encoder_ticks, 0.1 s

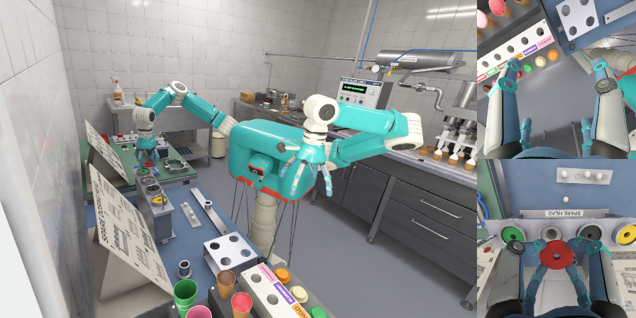R joints 123 76 -122 95 120 -75 4, 475 -369 267, 1 1 -100, 90 43 1, 46, tips 0 -30 123, 30 0 123, 0 30 123, -30 0 123. L joints 137 81 -107 102 -53 98 -47, 390 322 418, 0 0 -100, 0 -100 0, 126, tips 0 73 123, 73 0 123, 0 -73 123, -73 0 123. Torso joints 401. Base. Camera 1000 534 736, -73 -55 -39, -63 77 8
3452,2908,663,3134,3418,1198,2096,46,0,-30,123,30,0,123,0,30,123,-30,0,123,3611,2974,831,3204,1450,3166,1509,126,0,73,123,73,0,123,0,-73,123,-73,0,123,401,0,0,2048

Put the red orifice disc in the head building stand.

3433,2921,659,3141,3402,1212,2088,32,0,-24,122,22,0,120,0,22,121,-24,0,121,3610,2974,830,3203,1450,3166,1508,126,0,73,123,73,0,123,0,-73,123,-73,0,123,401,0,0,2048
